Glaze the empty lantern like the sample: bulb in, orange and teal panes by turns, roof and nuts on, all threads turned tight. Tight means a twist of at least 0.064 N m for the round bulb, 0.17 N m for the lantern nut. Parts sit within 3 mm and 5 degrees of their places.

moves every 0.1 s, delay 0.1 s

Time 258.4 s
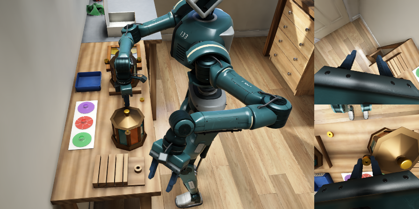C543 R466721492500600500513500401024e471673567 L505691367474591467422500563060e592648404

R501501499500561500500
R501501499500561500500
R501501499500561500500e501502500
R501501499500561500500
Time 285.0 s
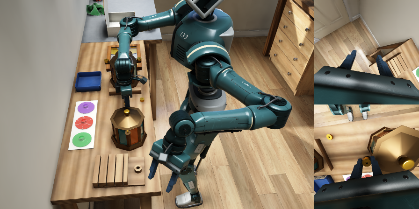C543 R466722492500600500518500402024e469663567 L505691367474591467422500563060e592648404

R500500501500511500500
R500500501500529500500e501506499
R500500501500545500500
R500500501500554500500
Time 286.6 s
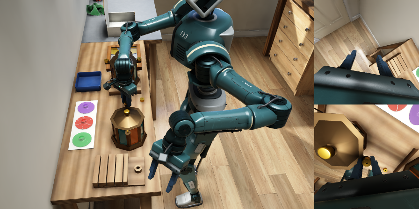C543 R466722492500600500439500580024e470670567 L505692367474591468422500563060e592647404

R501499500500560499500
R500499500500559500500
R499500501500559500492
R499500501500560500500
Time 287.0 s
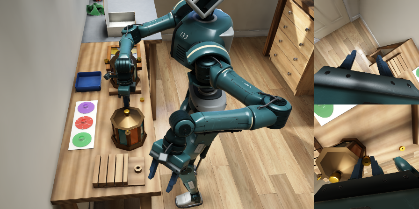C543 R467722492500600500520500598023e471674567 L505691367474591467422500563060e592648404

R500500501500555500493
R500500500501546500500
R500500500500532500493
R501500500500515500500
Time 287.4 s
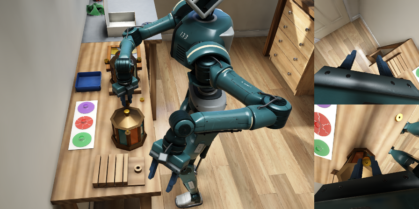C543 R466722493500600500582500557023e472677566 L505691367474591467422500563060e592648404

R500500500500505500500
hold
hold
hold
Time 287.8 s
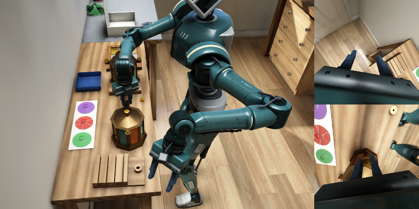C543 R466722492500600500589500546023e473678566 L505691367474591467422500563060e592648404

hold
R500500500500501500510
hold
hold
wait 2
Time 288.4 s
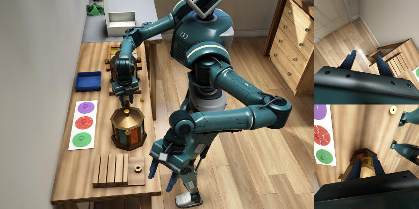C543 R466722492500600500589500545033e473678566 L505691367474591467422500563060e592648404

hold
R500488500 L496503511500502499478
R500475503500499500527 L492507524501504498500
R499468517500495501500e491479515 L486511540501506496500
R497469534500491503500e486468534 L483513551501507495500
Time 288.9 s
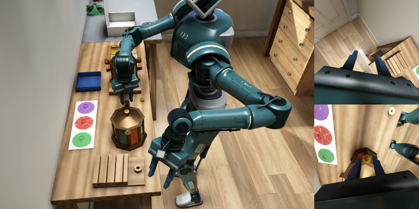C543 R466719492500600500589500545033e472676566 L504692370474591468424501564052e591648403

R496477552501488505500e488471550 L480514558502508494500
R496486562501485505500e494481560 L480516560502508494500e470504485
R495492567502483506500e500479567 L480516561502509494500
R495493568503483506500e506480568 L480516561502509494500
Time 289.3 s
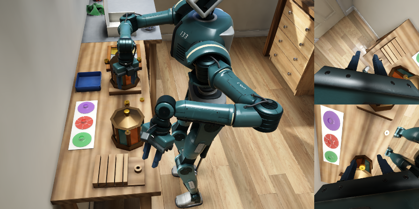C543 R465707512493600500580505560060e468665586 L495698394478594472432505573038e582648398

R495491568503483506500e513483566 L481515562503509495500
R496491567503484506500 L482516562503509495500
R496490567503484506500 L485515562503510495500
R495490567504483506500 L487515562503510495500
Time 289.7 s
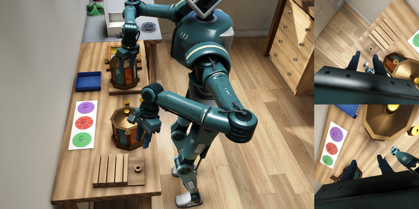C543 R464703540484599501563510577060e473658614 L487705420482596478443508581038e561653393

R495490568505483506500 L489514563503509495500
R495490567505484506500 L490514564503509494500
R495490566505484506500 L492514564503509495500e430516519
R495489566505484506500 L494514564503510495500e433517526
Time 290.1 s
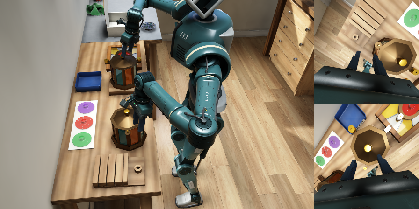C543 R462699568474597501542510590060e491656640 L482711446486598483455509589038e533660394

R496489565506485506500 L496513564503510496500e437519533
R496489563506485505500 L498513565504510496500e441519540
R496490556506487505500 L500513565504509496500
R497491547505489504500 L502512565504509496500
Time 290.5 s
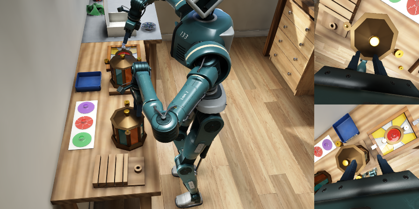C543 R461694595466594502520505598060e519654657 L480717473491599488469509595038e506667408

R498494534504492503500 L503513565504509496500
R498496522503495502500 L503512565504510496500
R499498511502497501500 L504512565504510496500
L504512565504509497500
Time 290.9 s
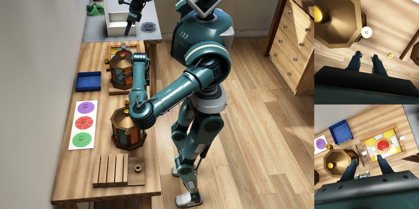C543 R460692611461592503508500600060e534653661 L481722501495600493482506598038e488675429

R500500500500500500500 L504512563504509497500
L504514558504509497500
L503524542503506498500
L501534524502503500500
